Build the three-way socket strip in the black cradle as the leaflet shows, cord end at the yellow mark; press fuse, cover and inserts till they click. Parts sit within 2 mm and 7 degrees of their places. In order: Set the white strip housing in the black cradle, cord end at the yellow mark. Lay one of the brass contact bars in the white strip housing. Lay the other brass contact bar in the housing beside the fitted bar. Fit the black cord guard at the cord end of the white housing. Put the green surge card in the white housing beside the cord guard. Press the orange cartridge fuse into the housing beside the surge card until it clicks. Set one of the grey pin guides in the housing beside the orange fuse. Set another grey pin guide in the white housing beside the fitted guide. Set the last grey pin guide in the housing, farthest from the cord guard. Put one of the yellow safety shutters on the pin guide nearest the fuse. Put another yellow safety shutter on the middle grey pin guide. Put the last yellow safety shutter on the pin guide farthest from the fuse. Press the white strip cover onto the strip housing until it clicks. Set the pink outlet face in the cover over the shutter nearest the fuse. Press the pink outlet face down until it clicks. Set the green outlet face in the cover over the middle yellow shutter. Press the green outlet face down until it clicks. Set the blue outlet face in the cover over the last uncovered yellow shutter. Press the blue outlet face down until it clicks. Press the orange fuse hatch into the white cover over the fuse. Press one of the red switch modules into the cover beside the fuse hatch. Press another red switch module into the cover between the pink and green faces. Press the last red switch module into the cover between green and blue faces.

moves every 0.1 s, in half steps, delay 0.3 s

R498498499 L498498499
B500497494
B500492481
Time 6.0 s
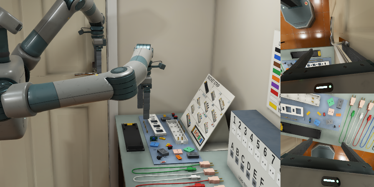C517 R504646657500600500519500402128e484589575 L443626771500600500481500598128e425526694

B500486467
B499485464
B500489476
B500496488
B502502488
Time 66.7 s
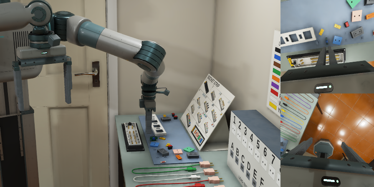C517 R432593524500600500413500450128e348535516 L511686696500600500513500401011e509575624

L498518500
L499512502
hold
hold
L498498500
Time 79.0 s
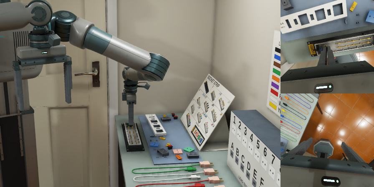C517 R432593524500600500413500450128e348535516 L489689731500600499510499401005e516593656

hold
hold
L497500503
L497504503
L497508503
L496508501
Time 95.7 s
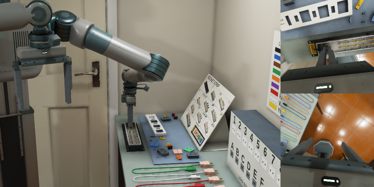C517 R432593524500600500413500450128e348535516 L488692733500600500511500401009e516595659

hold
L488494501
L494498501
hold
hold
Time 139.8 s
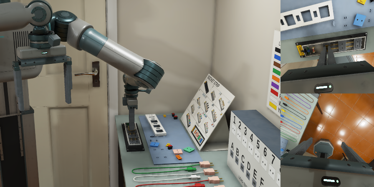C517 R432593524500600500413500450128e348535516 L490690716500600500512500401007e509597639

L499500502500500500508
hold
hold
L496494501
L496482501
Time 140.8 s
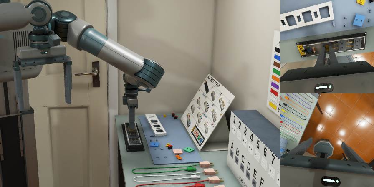C517 R432593524500600500413500450128e348535516 L490689717500600500512500401015e509596639

L579496442500612500500
L577498445500616500500
L572500448500618500500
L572500448498618499500
L570498449498618499500
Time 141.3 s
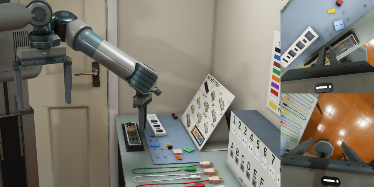C517 R432593524500600500413500450128e348535516 L504685707500600500461500408015e502597626

L574498448498618499500
L577500445500618498500
L579502442500614498500
L575508445500598498500
L565510454500576498500
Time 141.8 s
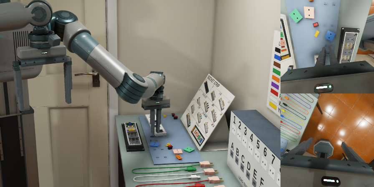C517 R432593524500600500413500450128e348535516 L519686696500600500405500468015e492605618

L544510469500546498500
L521504483
hold
hold
L498496500500500500500
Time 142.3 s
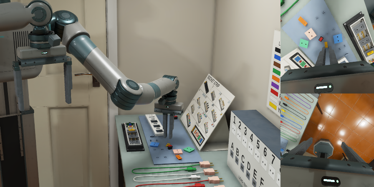C517 R432593524500600500413500450128e348535516 L535688686500600500406500534015e487611617

hold
hold
hold
hold
hold
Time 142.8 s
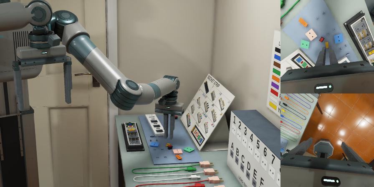C517 R432593524500600500413500450128e348535516 L535688685500600500406500535015e486611617

L499496502
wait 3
L495506497
L494516491500498500500
L493524489
L494528491500496500500
L495526497
L496524499
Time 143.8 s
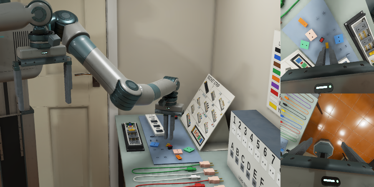C517 R432593524500600500413500450128e348535516 L535689685500600500406500535015e486611617

L498518500
L498512500
hold
hold
hold
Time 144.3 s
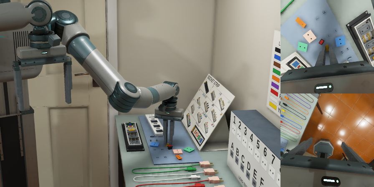C517 R432593524500600500413500450128e348535516 L534694684500600500406500533015e485614617

L498498500500500500485
hold
hold
hold
L496494501
L492472502500494498500
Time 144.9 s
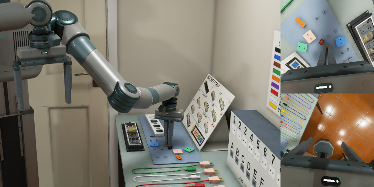C517 R432593524500600500413500450128e348535516 L535695684500600500406500533007e484614617

L483450506500482498500
L462442513500452498500
L440448522500424500500
L424464528500402502500
L421476529499392502500
L424486528499390502500
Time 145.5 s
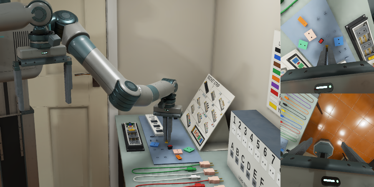C517 R432593524500600500413500450128e348535516 L533691684501600500404500528007e485611615

L426492528500390500500
L426496528500390502500
L426498526500390502500
L426498526500390502500e531460511
L424500526500392500500
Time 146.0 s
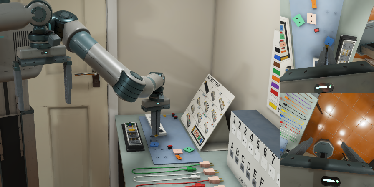C517 R432593524500600500413500450128e348535516 L519685689500600499408500460007e490601612

L421500529500392500500
L417504532500398500500
L426510528500418502500
L440516522500442502500
L464514513500468502500
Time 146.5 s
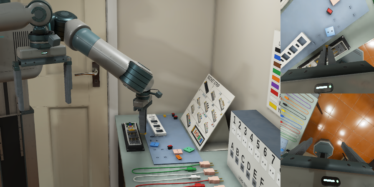C517 R432593524500600500413500450128e348535516 L503685695501600500471500404007e497593615

L481506507
hold
hold
hold
L498502500
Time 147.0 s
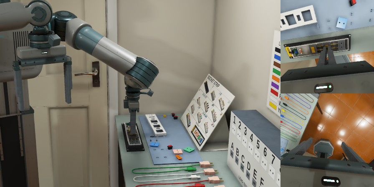C517 R432593524500600500413500450128e348535516 L492688699500600500512500401007e502591621

L498506500
L498508500
L498508500
L498508500
L498508500
L498506500
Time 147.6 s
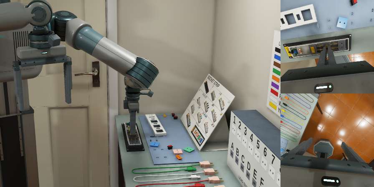C517 R432593524500600500413500450128e348535516 L492688699500600500512500401007e502591622

hold
hold
hold
hold
L498500500500500500510
L498500500500500500508
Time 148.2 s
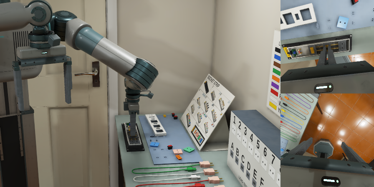C517 R432593524500600500413500450128e348535516 L492690699500600500512500401007e502592622

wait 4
L496490501
L496476501e500488492
L506466515500504498500e507490503
L518470543500512500500e514504525
L536482574500526500500
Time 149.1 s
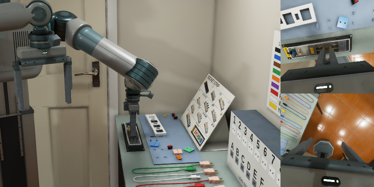C517 R432593524500600500413500450128e348535516 L492690699500600500512500401015e502592622

L551492601500542500500
L559496618500558500500
L562498625500568500500
L563496627500574498500
L564496625500578498500
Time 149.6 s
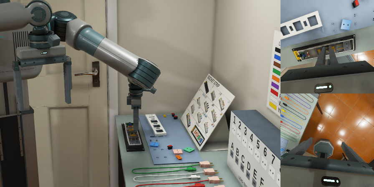C517 R432593524500600500413500450128e348535516 L497686709500600500500500400015e505594629

L562496625500582498500e502558613
L564498625500584500500
L563498627500586498500
L565496626500584498500
L563496627500582498500
